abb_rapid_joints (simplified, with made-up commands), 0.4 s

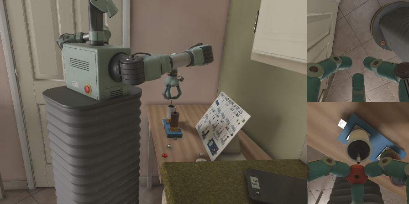R joints 100 20 -107 96 -108 89 -6, 501 -66 188, 0 0 -100, -61 -79 0, 23, tips 0 -21 132, 17 9 132, -17 9 132. L joints 108 75 -81 137 -115 131 -70, 297 331 327, 0 0 -100, 4 -100 0, 21, tips 0 18 146, 16 -9 146, -16 -9 146. Torso joints 438. Base. Camera -535 -835 605, 71 62 -33, 67 -74 4
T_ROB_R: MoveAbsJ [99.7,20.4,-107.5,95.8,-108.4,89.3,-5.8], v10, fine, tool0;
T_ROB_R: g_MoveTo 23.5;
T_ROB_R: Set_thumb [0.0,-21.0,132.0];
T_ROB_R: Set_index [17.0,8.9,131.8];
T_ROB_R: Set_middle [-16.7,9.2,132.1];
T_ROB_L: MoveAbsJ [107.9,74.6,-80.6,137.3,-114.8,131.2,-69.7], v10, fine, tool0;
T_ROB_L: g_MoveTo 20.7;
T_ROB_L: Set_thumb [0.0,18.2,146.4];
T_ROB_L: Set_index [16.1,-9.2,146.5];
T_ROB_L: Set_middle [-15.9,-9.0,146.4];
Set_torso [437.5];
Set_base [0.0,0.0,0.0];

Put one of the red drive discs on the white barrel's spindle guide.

T_ROB_R: MoveAbsJ [99.1,20.2,-107.9,93.6,-108.3,88.9,-7.5], v30, fine, tool0;
T_ROB_R: g_MoveTo 9.0;
T_ROB_R: Set_thumb [0.0,-17.1,130.0];
T_ROB_R: Set_index [10.0,6.1,128.2];
T_ROB_R: Set_middle [-9.5,5.1,128.3];
T_ROB_L: g_MoveTo 20.6;
T_ROB_L: Set_thumb [0.0,18.3,146.5];
T_ROB_L: Set_index [15.7,-8.9,146.5];
T_ROB_L: Set_middle [-16.2,-9.2,146.5];
